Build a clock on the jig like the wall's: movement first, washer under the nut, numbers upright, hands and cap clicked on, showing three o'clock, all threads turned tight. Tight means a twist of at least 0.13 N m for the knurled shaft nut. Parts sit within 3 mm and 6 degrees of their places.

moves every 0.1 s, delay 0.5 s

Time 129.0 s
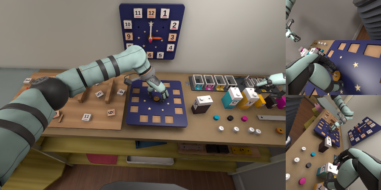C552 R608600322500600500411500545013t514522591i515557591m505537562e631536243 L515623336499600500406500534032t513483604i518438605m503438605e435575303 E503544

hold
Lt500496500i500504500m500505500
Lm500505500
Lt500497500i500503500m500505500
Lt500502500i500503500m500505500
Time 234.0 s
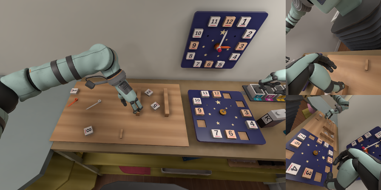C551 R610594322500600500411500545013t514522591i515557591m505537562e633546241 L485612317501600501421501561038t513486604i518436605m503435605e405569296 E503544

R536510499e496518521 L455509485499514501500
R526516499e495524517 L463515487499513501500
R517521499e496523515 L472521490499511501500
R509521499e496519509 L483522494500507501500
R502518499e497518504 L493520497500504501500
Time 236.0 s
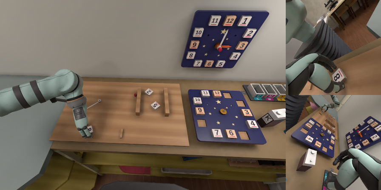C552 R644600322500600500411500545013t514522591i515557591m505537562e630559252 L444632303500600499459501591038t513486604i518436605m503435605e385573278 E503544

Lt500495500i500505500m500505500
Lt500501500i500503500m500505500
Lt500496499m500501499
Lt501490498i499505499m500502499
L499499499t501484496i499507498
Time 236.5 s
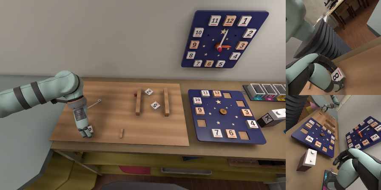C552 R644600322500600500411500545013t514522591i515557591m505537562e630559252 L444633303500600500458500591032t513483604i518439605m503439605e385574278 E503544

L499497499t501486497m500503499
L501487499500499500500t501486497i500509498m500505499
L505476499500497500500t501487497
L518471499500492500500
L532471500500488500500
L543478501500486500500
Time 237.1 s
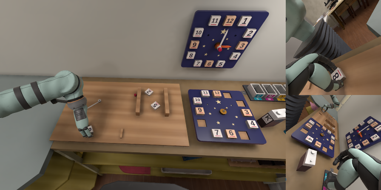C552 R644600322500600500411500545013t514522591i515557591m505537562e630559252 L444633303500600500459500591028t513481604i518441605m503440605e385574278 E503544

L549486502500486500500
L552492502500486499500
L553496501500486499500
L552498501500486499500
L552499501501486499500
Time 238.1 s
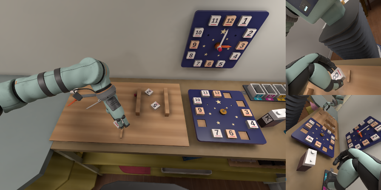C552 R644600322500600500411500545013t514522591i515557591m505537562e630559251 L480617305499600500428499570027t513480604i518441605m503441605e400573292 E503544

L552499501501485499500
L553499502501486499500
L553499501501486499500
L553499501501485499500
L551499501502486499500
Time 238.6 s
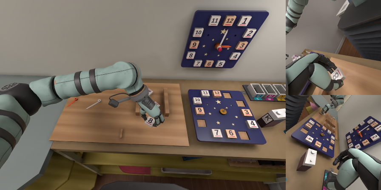C552 R644600322500600500411500545013t514522591i515557591m505537562e630559251 L509617306499600500412499548027t513480604i518441605m503441605e420576300 E503544

L546499501502487499500
L540500501501489499500
L528504500501492499500
L516509500501495499500
L506506500
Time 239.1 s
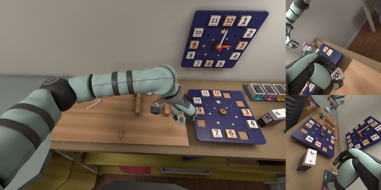C552 R644600322500600500411500545013t514522591i515557591m505537562e630559251 L538618307499600499403499522027t513480604i518441605m503441605e444575304 E503544

hold
hold
L499499499
hold
hold
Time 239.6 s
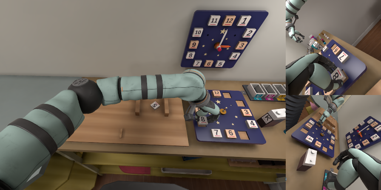C552 R644600322500600500411500545013t514522591i515557591m505537562e630559251 L557620308499600500400499505027t513480604i518441605m503441605e461574301 E503544

L498501499500500498500
L497503499500501497500
L498503499
L499502499
L499502499
L499502499
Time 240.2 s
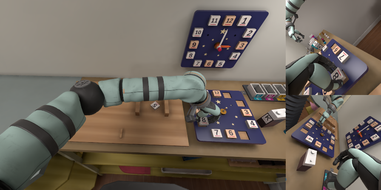C552 R644600322500600500411500545013t514522591i515557591m505537562e630559251 L558621308500600501400500505027t513480604i518441605m503441605e462575301 E503544

Lt500487497m501506498
hold
hold
hold
Lt500490498i499507498m500504499
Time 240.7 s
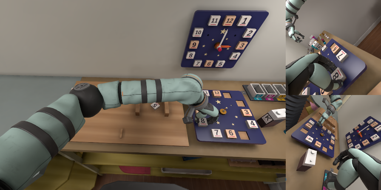C552 R644600322500600500411500545013t514522591i515557591m505537562e630559251 L558623308502600500400502506027t513480604i518441605m503441605e461577300 E503544

Lt500497500i500502500m500501500
Lt500501500i500499500m500499500
Lt500501500i500498500m500498500
Lt500501500i500498500m500498500
Lt500502500i500497500m500497500
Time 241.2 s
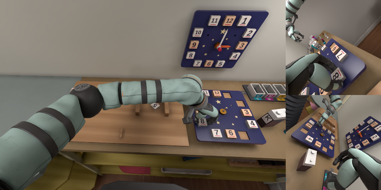C552 R644600322500600500411500545013t514522591i515557591m505537562e630559251 L558623308502600500400502506027t513480604i518441605m504441605e461578300 E503544

Lt500503500i500496500m500496500
hold
hold
Li500499500
L498496499
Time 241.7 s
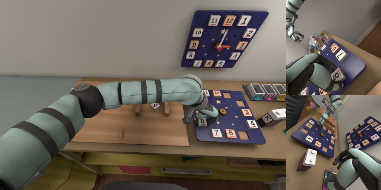C552 R644600322500600500411500545013t514522591i515557591m505537562e630559251 L557623308502600500400502506031t513483605i518439605m504439605e461578300 E503544

R499494499 L496486500
R499490499 L492476501
R497487498 L478474505
R495485498 L462476511
R492483499 L451483515
R488483499 L447491516
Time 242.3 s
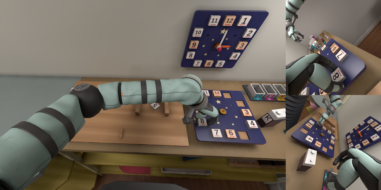C552 R644600322500600500411500545013t514522591i515557591m505537562e630559251 L557623308502600501400502506038t512486605i518436605m504435605e461577300 E503544

R483485499 L447495516
R479488499500500500500 L447497516
R478491499 L447499517
R477493499 L447499517
R476495500 L447499517499500501500
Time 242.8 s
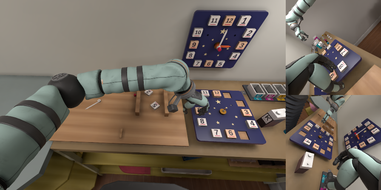C552 R642594322500600500411500545013t514522591i515557591m505537562e630556251 L543612313503600501400503506038t513486605i518436605m504435605e446572305 E503544

R476496500 L447499517
R476497500 L447499517500500501500
R475497499 L447499516
R476498499 L447499516
R476498500 L447499516500500501500
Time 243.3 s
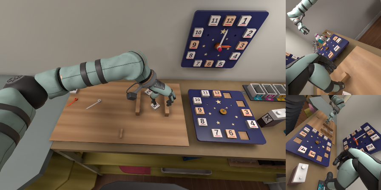C552 R632589323501600500411501545013t514522591i515557591m505537562e632554246 L515611322503600501400503506038t513486605i518436605m504435605e421572302 E503544

R476499500 L448499517
R476501500 L448499517
R476502500 L448499516500500501500
R477502499 L448499516
R478503499499500500500 L448499516
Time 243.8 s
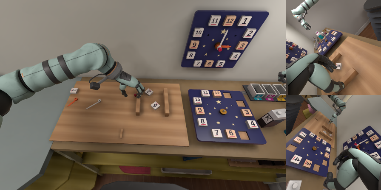C552 R619588323501600500411501545013t514522591i515557591m505537562e633553244 L486611332502600500400502505038t513486605i518436605m504435605e402570294 E503544

R479505499 L448499517500500501500
R482507500 L448500517
R485509500 L448501516
R488510499 L449503516
R492511499 L451507516
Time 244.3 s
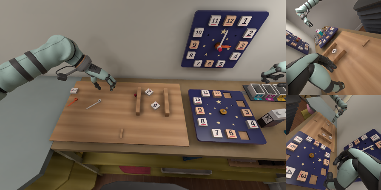C552 R607589324501600500411501545013t514522591i515557591m505537562e633554244 L457611341501600500400501506038t513486605i518436605m504435605e391568286 E503544

R496512499e499505502 L458513514
R498511499 L467519511
R499509499 L480523506500500502500
R500507499 L492523501
R500504498 L499513499
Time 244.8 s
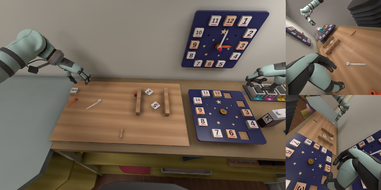C552 R597594324501600499411501545013t514522591i515557591m505537562e633557245 L429612351501600500400501506038t513486605i518436605m504435605e389566284 E503544

L501503499
hold
hold
hold
hold
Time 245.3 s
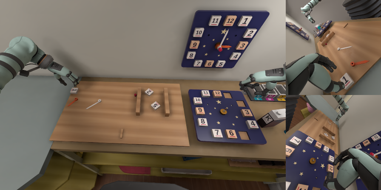C552 R596600324501600499411501545013t514522591i515557591m505537562e632559245 L413623356501600500400501506038t513486605i518436605m504435605e395570289 E503544

hold
L501498499
R501498499
hold
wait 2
R499499498 L500509498
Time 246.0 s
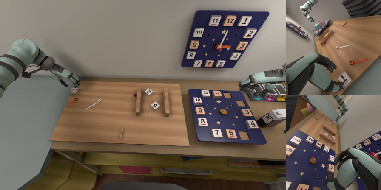C552 R596601324501600499411501545013t514522591i515557591m505537562e632560245 L414624356500600500400500506038t513486605i518436605m504435605e396570289 E503544

L499519499500499500500
L499519499
L500514499
L500507498
hold
hold
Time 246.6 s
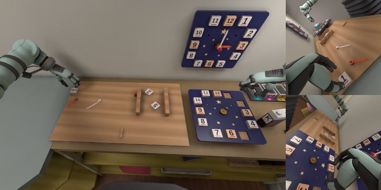C552 R596601324501600499411501545013t514522591i515557591m505537562e632560245 L414626356500600500400500506038t513486605i518436605m504435605e396571289 E503544

hold
hold
hold
Lt500495500i500505500m500505500
hold
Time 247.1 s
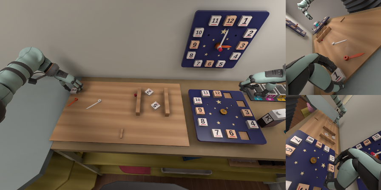C552 R596601324501600499411501545013t514522591i515557591m505537562e632560245 L414633356500600500400500505038t513486605i518436605m504435605e399574290 E503544

Lt500495500i500506500m500505500
Lt500495500i500506500m500505500
Lt500501500i500501500m500505500
Lt500496499i500502499m500501499
Lt501490498i499505499m500501499
Lt501484497i499508498m500502499
L500492499500499500500t501485497i499509498m500504499
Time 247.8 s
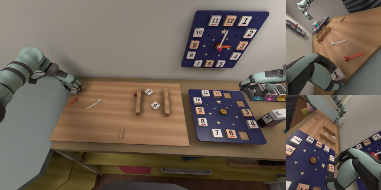C552 R596601324501600499411501545013t514522591i515557591m505537562e632560245 L414633356500600500400500505030t513482605i518440606m504440605e399574290 E503544

L501480498500496500500i500510498m500505499
L508470498501491500500m500506498
L519464497501486500500e476484485
L531467495500483499500
L542477494500481499500
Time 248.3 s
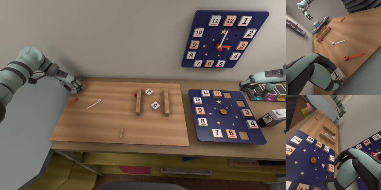C552 R596601324501600499411501545013t514522591i515557591m505537562e633560245 L414632356500600500400500505027t513480605i517441606m504440605e399574290 E503544

L547486495500481499500
L549492496500481499500
L550495496500481499500
L550497495500481499500
R500498499 L548498494501482499500
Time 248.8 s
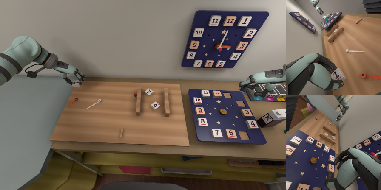C552 R596601324501600499411501545013t514522591i515557591m505537562e633560245 L424617355499600500402499482027t513481605i518442606m504441605e389568283 E503544

L545498495501483499500
L536501496500486499500
L524507497500491499500
L512508498500495499500
hold
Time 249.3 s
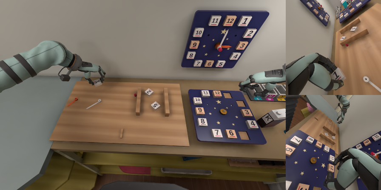C552 R596601324501600499411501545013t514522591i515557591m505537562e632560245 L451615353499600500415499448027t513481605i518442606m504441605e387565283 E503544

L499500498
hold
L499499499
hold
hold
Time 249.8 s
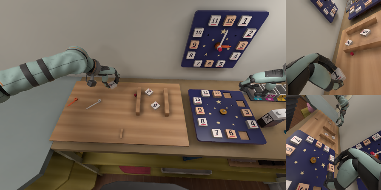C552 R596601324501600499411501545013t514522591i515557591m505537562e632560245 L465617352500600500426500433027t513481605i518442606m504441605e393566288 E503544

L498499499
hold
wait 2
B500497500
B500489500
B500479500
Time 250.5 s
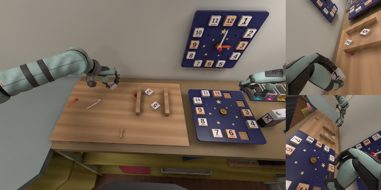C552 R596601324501600499411501545013t514522591i515557591m505537562e632560245 L465618352500600500426500433027t513481605i518442606m504441605e393567288 E503544

L504498499 B499468500
B499457500
B499449500
B499443500
B499438499
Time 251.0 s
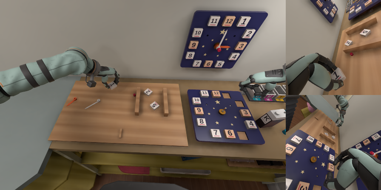C552 R597600324501600499411502545013t514522591i515557591m505537562e633560245 L465618352501600500426501433027t513481605i518442606m504441605e393567288 E503544

B499435499
B499435500
L500498499 B499437500
B499440500
B499445500
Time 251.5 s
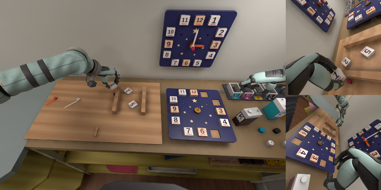C552 R597601324501600499411501545013t514522591i515557591m505537562e629560245 L465618352500600500426500433027t513481605i518442606m504441605e390567288 E503544

B500453500
B500462499
B500472499
B499483500
hold
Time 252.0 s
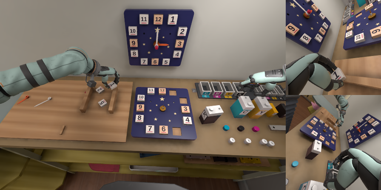C552 R596601324500600499411501545013t514522591i515557591m505537562e628560245 L464618352500600500426500433027t513481605i518442606m504441605e389567288 E503544

hold
hold
hold
hold
hold
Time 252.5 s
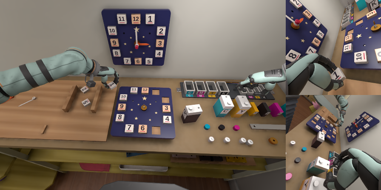C552 R595601324500600499411501545013t514522591i515557591m505537562e630560245 L463618352500600500426500433027t513481605i518442606m504441605e390567287 E503544

hold
hold
hold
hold
L503487499500497500500
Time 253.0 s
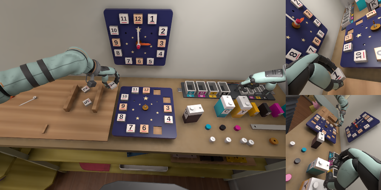C552 R597601324501600499411501545013t514522591i515557591m505537562e632560245 L465618352500600500426500433027t513481605i518442606m504441605e393567288 E503544

L509476498500494500500
L523476497500489500500
L537482496500484500500
L546487495500482500500t501486496i499510497m500504499
L549493495500481500500
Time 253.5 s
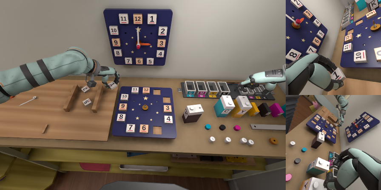C552 R597601324501600499411501545013t514522591i515557591m505537562e632560245 L465617352500600500426500433027t513481605i518442606m504441605e393567288 E503544

L549496496500481500500
L548498495500481499500
L547502494501481499500
L546506495501481500500
L541513496500482500500
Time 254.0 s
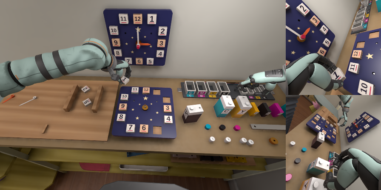C552 R596601324501600499411501545013t514522591i515557591m505537562e632560245 L482608351500600500446500416027t513481605i518442605m504441605e401562295 E503544

L533520496500484499500
L519523497500489499500
L506522498500493500500
L499513498
hold
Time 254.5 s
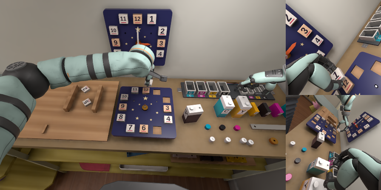C552 R596601324501600499411501545013t514522591i515557591m505537562e632560245 L509610349500600500479500402027t512481604i517442605m504441605e428564305 E503544

L499499499
hold
hold
L499500498501500499500
L499502497502500499500
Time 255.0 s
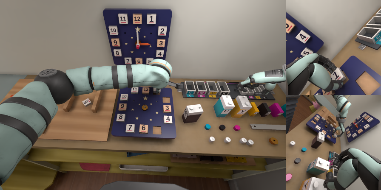C552 R596601324501600499411501545013t514522591i515557591m505537562e632560245 L516620348500600499495499400027t512481604i517442605m504441605e442569305 E503544

L498503498
L498503499
L499503499
L499503499
hold
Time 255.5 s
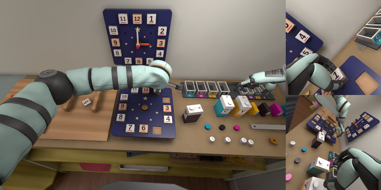C552 R596601324501600499411501545013t514522591i515557591m505537562e632560245 L516621348500600500494500400027t512481604i517442605m504441605e441570305 E503544

L499498499
hold
hold
hold
hold
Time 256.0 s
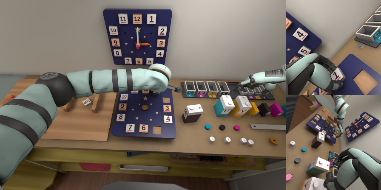C552 R596601324501600499411501545013t514522591i515557591m505537562e632560245 L516623348501600501494501400027t512481604i517442605m504441605e441571305 E503544

L499498499
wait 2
Lt500493499i500505499m500502500
Lt500499500i500501500m500501500
L499498499t500501500i500499500m500499500
Lt500501500i500498500m500498500
Lt500502500i500498500m500497500
Lt500503500i500497500m500497500
Lt500504500i500497500m500496500
Lt500502500i500497500
hold
Lt501500500
L498492498i500499500
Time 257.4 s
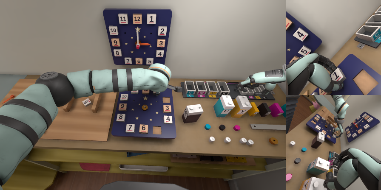C552 R596601324501600499411501545013t514522591i515557591m505537562e632560245 L516623348501600501494501400032t512483605i517439605m504439606e441571305 E503544

L497482498500498500500
L487476498500495500500
L472475496500492500500
L460479495500489500500e470485501
L453486494500488500500
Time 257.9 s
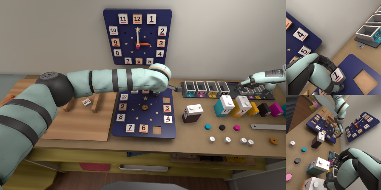C552 R596601324501600499411501545013t514522591i515557591m505537562e632560245 L516623348500600501494501400038t512486604i517436605m504435606e441571305 E503544

L449492494499488500500
L448495494499488501500
L449497494499487501500
L449499494499487500500
L448499493500488500500
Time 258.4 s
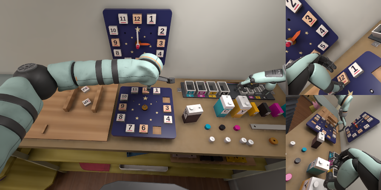C552 R596601324501600499411501545013t514522591i515557591m505537562e632560245 L503612346501600502508502400038t513486604i517436605m504435606e432565306 E503544

L448499493500488501500
L448500494499487501500
L449502494499487500500
L450503494499488500500
L450506494499488500500
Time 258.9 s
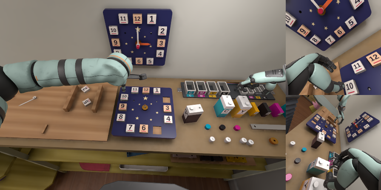C552 R596601324501600499411501545013t514522591i515557591m505537562e632560245 L475610343501600501531501405038t513486604i517436605m504435606e412561301 E503544

L455511495500489500500
L464517496500490501500
L476521496500492501500
L488522498500495500500
L496517499500497500500
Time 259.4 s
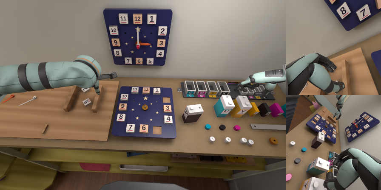C552 R596601324501600499411501545013t514522591i515557591m505537562e632560245 L448612340501600500552500414038t513486604i517436605m504435606e393557290 E503544

hold
hold
hold
hold
L500510499
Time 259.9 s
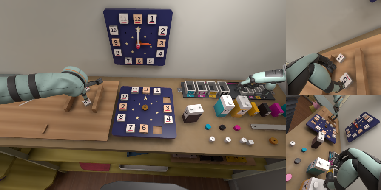C552 R597601324501600499411501545013t514522591i515557591m505537562e632560245 L434623339501600500564500423038t513486604i517436605m504435606e386560283 E503544

L500520499
L499519500
L499514499
L499507499
hold
hold
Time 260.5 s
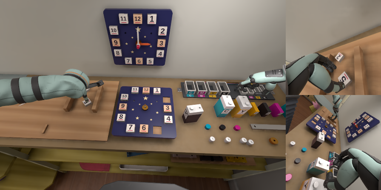C552 R596601324501600499411501545013t514522591i515557591m505537562e632560245 L434626339500600500564500423038t513486604i517436605m504435606e387562283 E503544

L500498499
hold
hold
Lt500495500i500505500m500506500
hold
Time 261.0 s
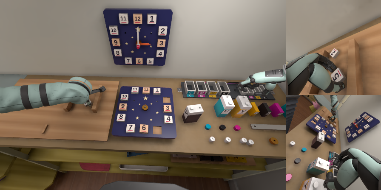C552 R596601324501600499411501545013t514522591i515557591m505537562e632560245 L434632339500600500564500423038t513486604i517436605m504435606e388566283 E503544

Lt500495500i500506500m500506500
Lt500495500i500506500m500506500
Lt500501500i500503500m500501500
Lt500495499i500503499m500502499
Lt501489497i500505498m500503498
Lt501484496i500507498m500504498
L500493499500502500500i500508498
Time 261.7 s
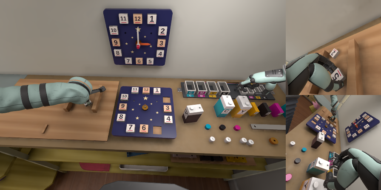C552 R596601324501600499411501545013t514522591i515557591m505537562e632560245 L434632339500600500564500423030t513482605i517440606m504440606e388566283 E503544

L501482498500506500500i500509498m500505498
L503475497500510500500t501487497
L507474495500515500500
L512476493500518500500
L517480491500519500500
